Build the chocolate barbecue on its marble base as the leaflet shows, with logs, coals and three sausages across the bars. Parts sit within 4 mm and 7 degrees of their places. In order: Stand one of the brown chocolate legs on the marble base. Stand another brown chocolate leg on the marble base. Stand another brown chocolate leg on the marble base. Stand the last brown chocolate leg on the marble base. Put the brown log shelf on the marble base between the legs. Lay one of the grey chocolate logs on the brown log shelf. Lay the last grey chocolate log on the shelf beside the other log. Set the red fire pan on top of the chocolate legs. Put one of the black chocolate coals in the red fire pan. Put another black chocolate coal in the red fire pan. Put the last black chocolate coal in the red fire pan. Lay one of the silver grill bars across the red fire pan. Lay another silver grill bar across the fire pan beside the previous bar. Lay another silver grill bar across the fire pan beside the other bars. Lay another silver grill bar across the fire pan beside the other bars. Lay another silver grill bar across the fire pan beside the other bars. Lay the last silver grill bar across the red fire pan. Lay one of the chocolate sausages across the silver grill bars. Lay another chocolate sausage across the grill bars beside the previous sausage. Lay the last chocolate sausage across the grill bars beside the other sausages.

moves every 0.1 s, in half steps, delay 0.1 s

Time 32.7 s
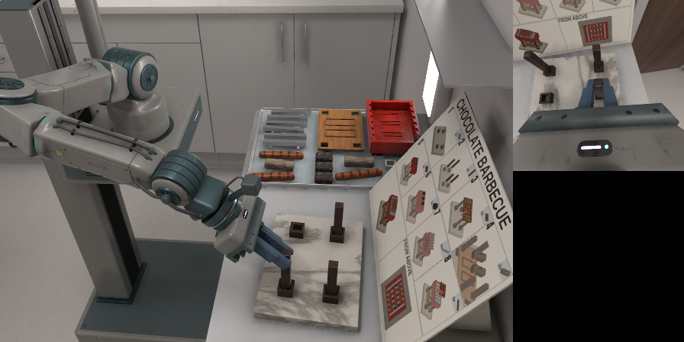C539 R504664388571570486481500402015e384611433

R500516500e504494501
Re502494501
hold
hold
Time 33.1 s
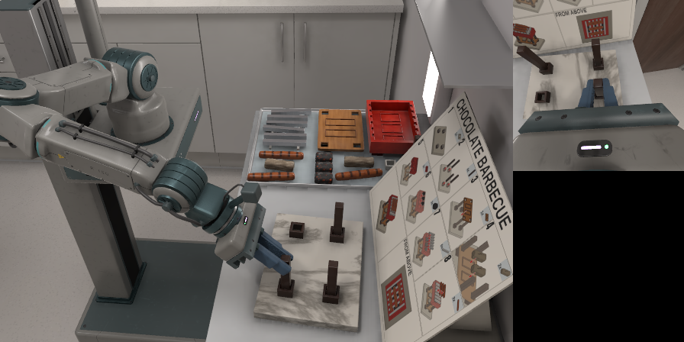C539 R504667388571569486481500402015e385610433

R501502502501500502516
hold
hold
hold
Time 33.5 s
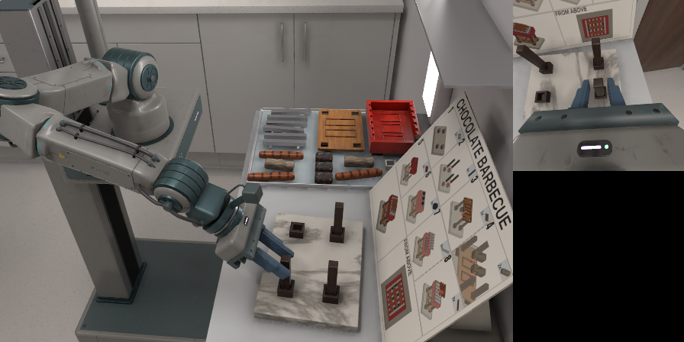C539 R504667388570570487481500402031e385610433

R494492500
R482482503
R483464513
R496444530501500502500
R525440551500498506500e515446516
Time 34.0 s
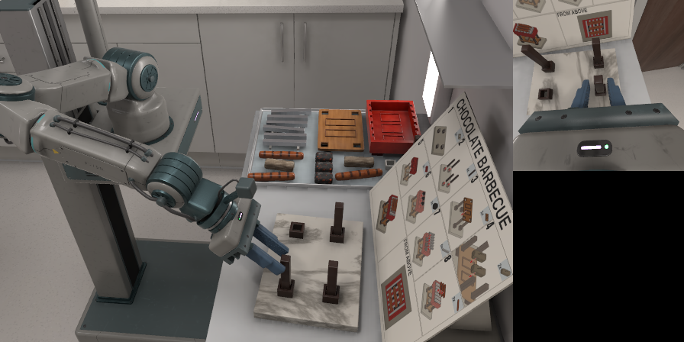C539 R502662389570570486481500402031e383605436

R551456571500498508500
R571474582502498508503
R579490588502498506500
R579496588502498506500
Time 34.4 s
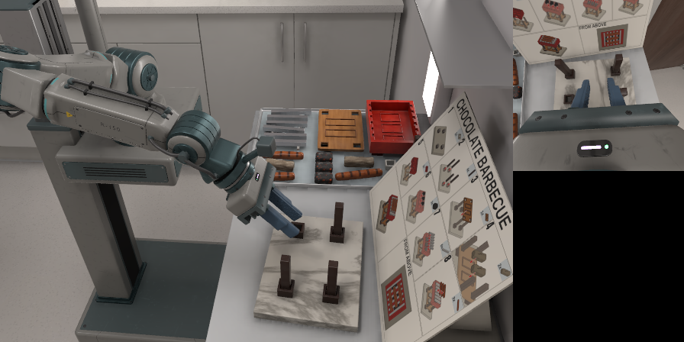C539 R511654401567573487481500402034e390595438

R577500588502498508500
R577502588500498508500
R577502588500496508500
R575502589501496510500
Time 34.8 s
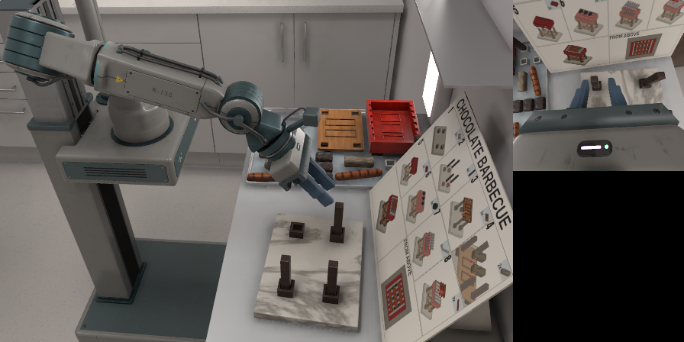C539 R527654419563577489483500401034e407584442

R575502589503498510500
R577502588502498508500e590486522
R577502588502496508500
R577502586500498508500
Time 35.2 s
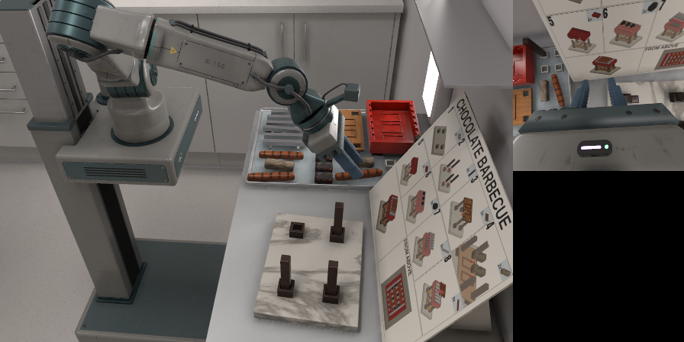C539 R543654438558581491485500401034e425578446

R577502588500498508500
R578502590500498506500
R577506588502498506500
R577508586502498506500
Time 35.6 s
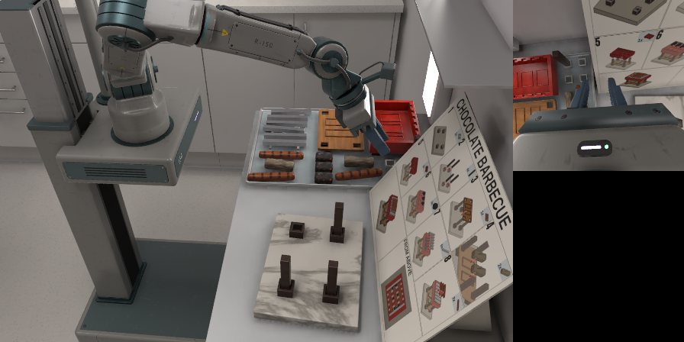C539 R561655458553584493487500401034e449579454

R574512585502498506500
R562516572500498506500
R543518550
R525512528501498502500
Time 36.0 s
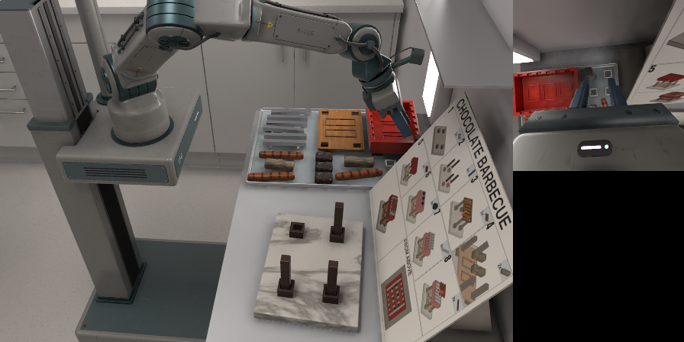C539 R575658473549587494488500401034e464583460

hold
R501500502
hold
hold
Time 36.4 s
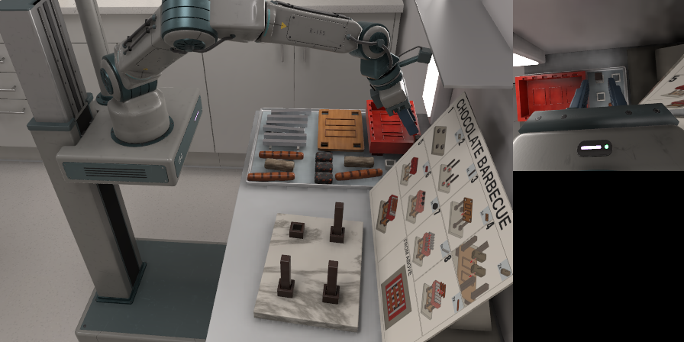C539 R577659476549587494489500401034e466584460

R506512498
R510528499
R518546499
R524554497
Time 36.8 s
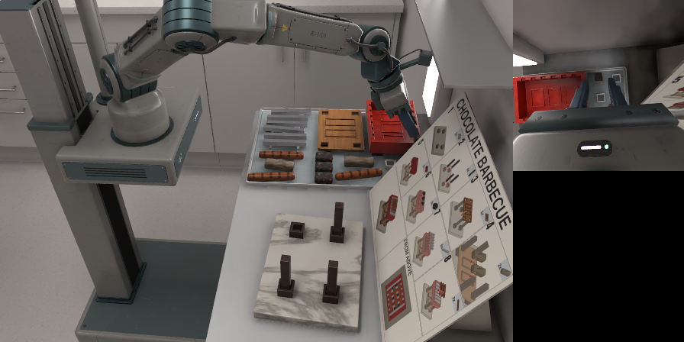C539 R578662476549587494489500401034e467585460

R524550497
R518536499
R508518500
R502506499
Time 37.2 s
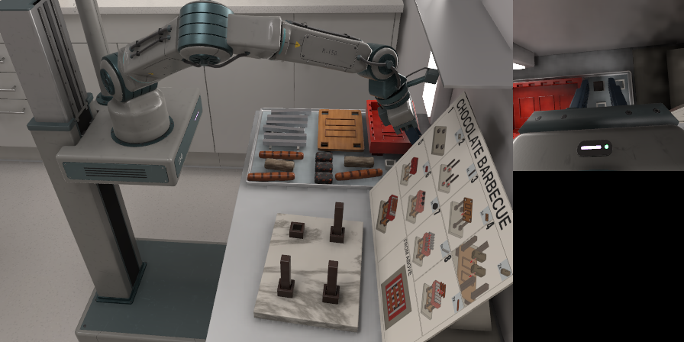C539 R583672475549587495489500401034e472592460

hold
R500500500500500500466
hold
hold
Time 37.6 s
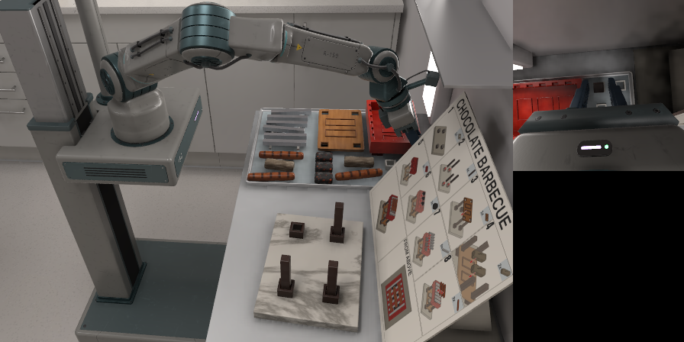C539 R583672475549587494489500401026e473592460

hold
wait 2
R499484498
R495468495
R472456483500502500500
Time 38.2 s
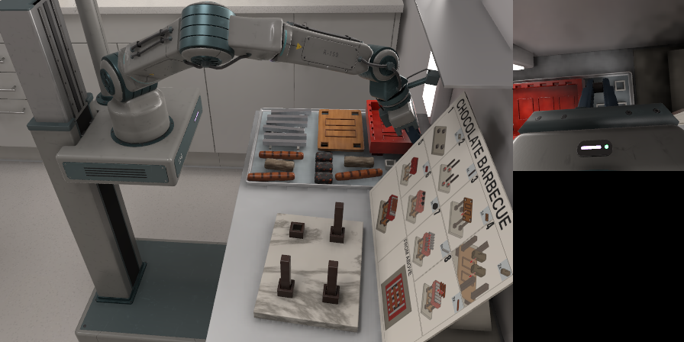C539 R583671475549587495489500401015e473592460

R445458468
R422464454500502500500
R410472449500502500500
R406480448501504502500
